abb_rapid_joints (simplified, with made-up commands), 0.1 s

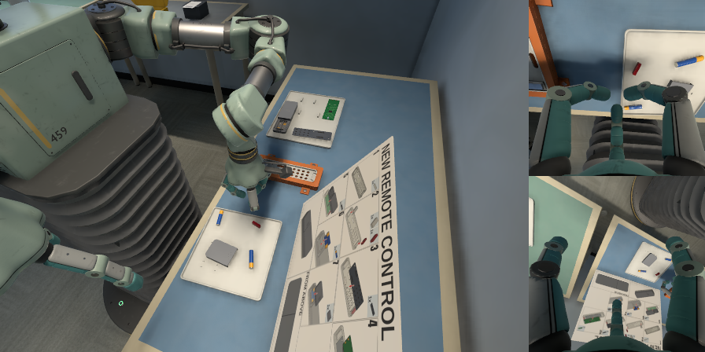R joints 101 54 -70 123 -123 142 109, 374 -255 293, 0 0 -100, 0 100 0, 142, tips 0 -82 147, 71 41 147, -71 41 147. L joints 83 28 -94 113 -130 103 1, 430 89 66, -1 0 -100, 62 -79 0, 22, tips 0 19 132, 16 -9 132, -16 -9 132. Torso joints 327. Base. Camera 647 -253 598, -30 59 -75, 92 39 -6
T_ROB_R: MoveAbsJ [101.0,53.8,-70.3,123.1,-123.1,141.5,109.1], v10, fine, tool0;
T_ROB_R: g_MoveTo 142.1;
T_ROB_R: Set_thumb [0.0,-81.8,146.7];
T_ROB_R: Set_index [70.7,40.8,146.7];
T_ROB_R: Set_middle [-70.7,40.8,146.7];
T_ROB_L: MoveAbsJ [83.3,28.3,-94.1,112.8,-130.5,103.2,1.0], v10, fine, tool0;
T_ROB_L: g_MoveTo 21.6;
T_ROB_L: Set_thumb [0.0,19.0,132.3];
T_ROB_L: Set_index [16.2,-9.3,132.3];
T_ROB_L: Set_middle [-16.3,-9.4,132.4];
Set_torso [327.1];
Set_base [0.0,0.0,0.0];

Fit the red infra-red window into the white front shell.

T_ROB_L: MoveAbsJ [82.3,25.5,-93.7,110.1,-131.3,103.6,4.4], v150, fine, tool0;
T_ROB_L: g_MoveTo 22.3;
T_ROB_L: Set_thumb [0.0,18.8,132.2];
T_ROB_L: Set_index [16.7,-9.6,132.6];
T_ROB_L: Set_middle [-16.9,-9.7,132.6];
Set_base [0.1,-0.2,0.0];
